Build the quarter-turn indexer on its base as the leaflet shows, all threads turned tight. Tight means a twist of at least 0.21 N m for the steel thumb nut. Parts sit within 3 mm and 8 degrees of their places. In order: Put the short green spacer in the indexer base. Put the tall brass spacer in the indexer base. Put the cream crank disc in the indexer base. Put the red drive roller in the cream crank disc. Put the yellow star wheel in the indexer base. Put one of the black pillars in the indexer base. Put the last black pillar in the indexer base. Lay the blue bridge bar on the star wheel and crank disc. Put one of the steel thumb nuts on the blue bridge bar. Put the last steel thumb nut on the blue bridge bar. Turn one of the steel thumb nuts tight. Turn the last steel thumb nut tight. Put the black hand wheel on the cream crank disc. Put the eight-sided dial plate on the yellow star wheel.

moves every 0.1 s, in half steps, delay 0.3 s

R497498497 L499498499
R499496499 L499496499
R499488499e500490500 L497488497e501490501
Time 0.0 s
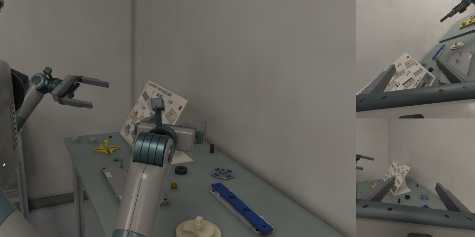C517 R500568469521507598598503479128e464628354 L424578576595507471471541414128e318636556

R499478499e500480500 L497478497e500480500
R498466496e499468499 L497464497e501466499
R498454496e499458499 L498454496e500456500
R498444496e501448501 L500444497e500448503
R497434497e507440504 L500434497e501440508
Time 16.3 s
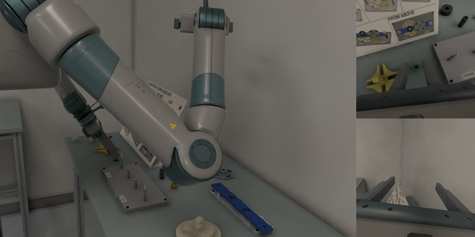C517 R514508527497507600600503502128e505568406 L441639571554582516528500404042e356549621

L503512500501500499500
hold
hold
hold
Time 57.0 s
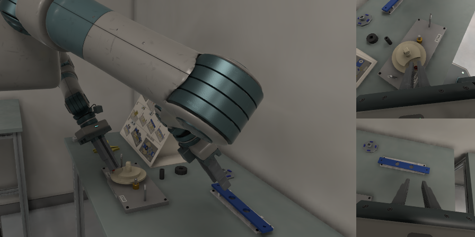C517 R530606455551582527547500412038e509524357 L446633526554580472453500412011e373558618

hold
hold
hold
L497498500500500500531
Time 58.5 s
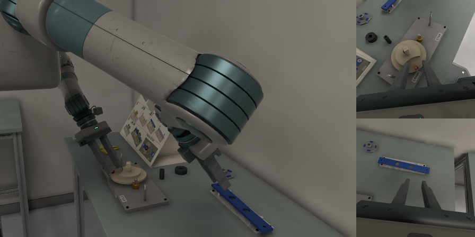C517 R530606455551582527547500412038e509524357 L446632526554580472454500411042e372556618

L475482587500460500500
L472492595501456501500
L471496601501456501500
L470500602501454501500
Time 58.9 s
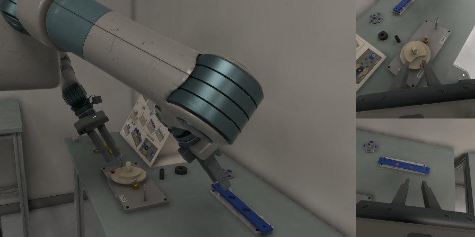C517 R530606455551582527547500412038e509524357 L444625536557580480467500406042e364550622

L470502602500454500500
L470504602500454500500
L467504602501456501500
L467504602501456501500
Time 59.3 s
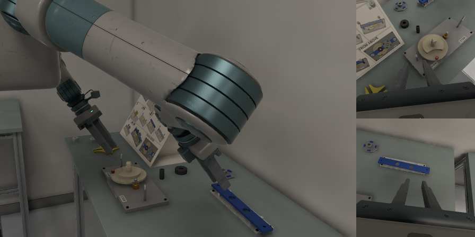C517 R530606455551582527547500412038e509524357 L440624551559581494489500401042e356545623

L467506602501456501500
L467508602500454500500
L467510599500456500500
L469510592500456500500
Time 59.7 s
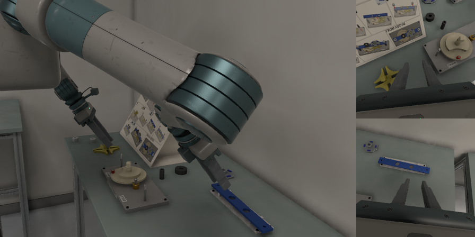C517 R530606455551582527547500412038e509524357 L435625568558581509516500401042e349537625

L472508581501460501500
L477506560501466501500
L483504546501474501500
L486506538
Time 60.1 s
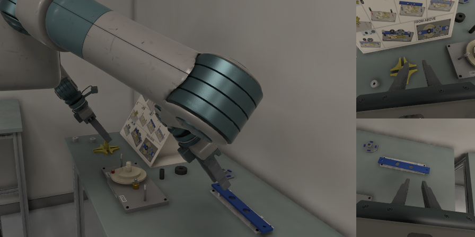C517 R530606455551582527547500412038e509524357 L429627588552581525544499410042e345530626

L488506528500492500500
hold
L496500504
hold
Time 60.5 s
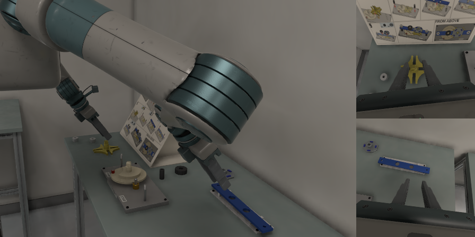C517 R530606455551582527547500412038e509524357 L426629596548582532556500417042e344529627

hold
hold
L500518500
L504536502e516522496
L504548502
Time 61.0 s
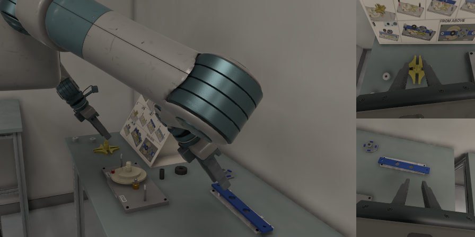C517 R530606455551582527547500412038e509524357 L426629597548582533557500418042e344528627

L506548503
L504542502
L503532500
L500518500
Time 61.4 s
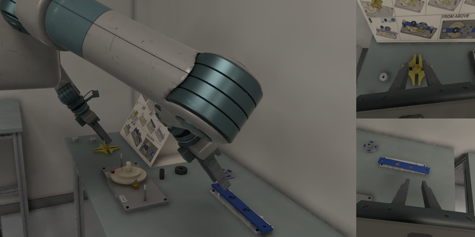C517 R530606455551582527547500412038e509524357 L426635598548582533557500418042e345531626

hold
hold
hold
L499498499500500500460
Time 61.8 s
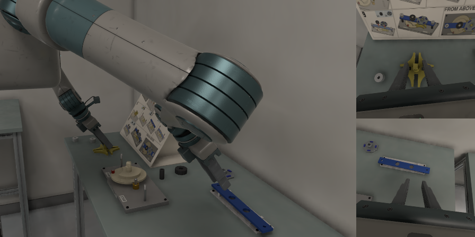C517 R530606455551582527547500412038e509524357 L427640598548582533557500418042e347535625

L499498499500500500460
L499498499500500500473
hold
hold
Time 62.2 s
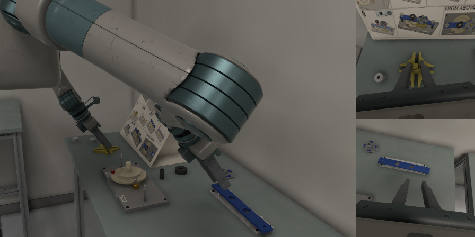C517 R530606455551582527547500412038e509524357 L427640598547582533557500418021e347535625

hold
L499474499
L501448499
L510416493
L525400482500502500500
L551404463500512500500
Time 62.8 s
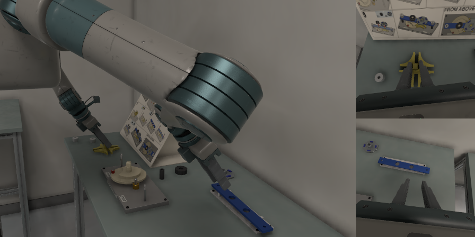C517 R530606455551582527547500412038e509524357 L427637598548582533557500418021e346533626

L578420446500520500500
L597444431500526500500
L606464420500528500500
L606474408501530499500
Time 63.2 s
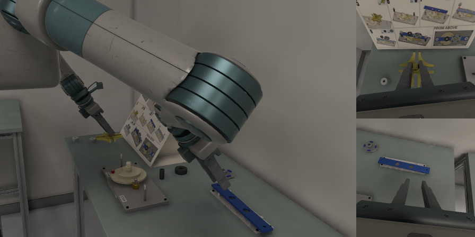C517 R530606455551582527547500412038e509524357 L433623594548582531554500416021e347529627

L602480401501530499500
L594482393501532499500
L584484385499532499500
L572486378499532499500
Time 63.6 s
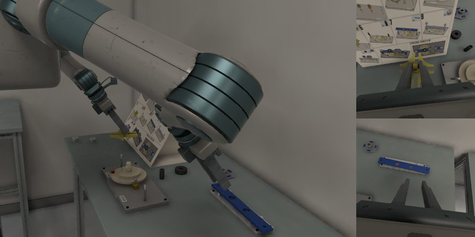C517 R530606455551582527547500412038e509524357 L451617581553582523539500408021e358538627

L561488372499532499500e607562462
L547492366500532500500e606562455
L535494362500532500500e601562446
L521496359500532500500e591562439
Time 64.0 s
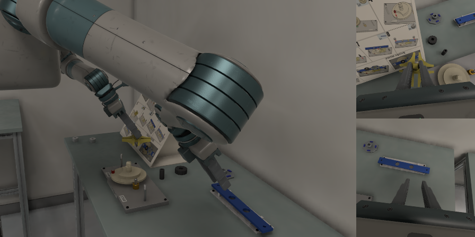C517 R530606455551582527547500412038e509524357 L466614558557582511519500402021e379554620

L511496357500532500500e584562432
L500498357500530500500
L492504360499528501500
L487520372499526501500
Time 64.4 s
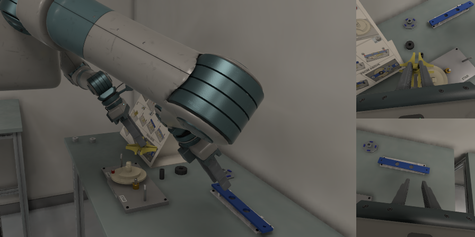C517 R530606455551582527547500412038e509524357 L471614538558582502503501400021e392562613

L486538392497522500500
L488552429
L491556462499508499500
L493546487
